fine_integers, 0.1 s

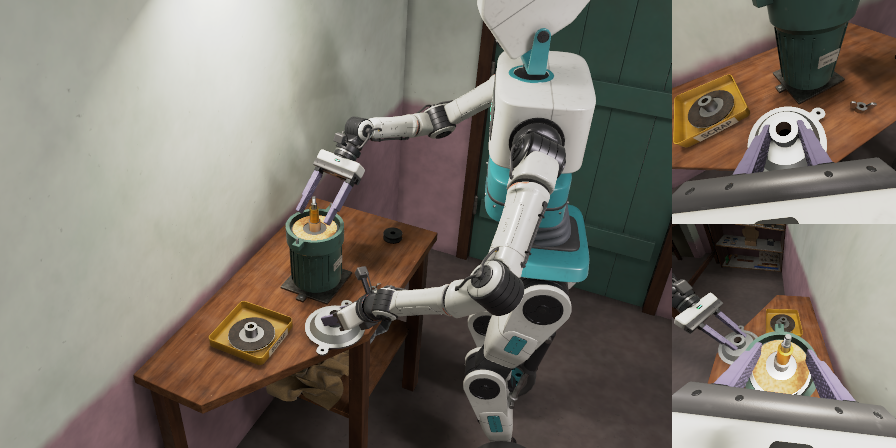R 570 101 230, 33 68 -65, 90 -44 0, 82. L 480 281 46, 57 -47 -67, -64 -77 0, 48. Base. Camera 204 1543 1252, 17 -80 -58, -98 -20 -1
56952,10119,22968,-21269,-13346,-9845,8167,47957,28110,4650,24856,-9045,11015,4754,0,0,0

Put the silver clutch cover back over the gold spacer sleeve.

56517,9264,24016,-21271,-13344,-9842,8167,48004,28122,5899,24857,-9029,11010,3753,-21,1,0
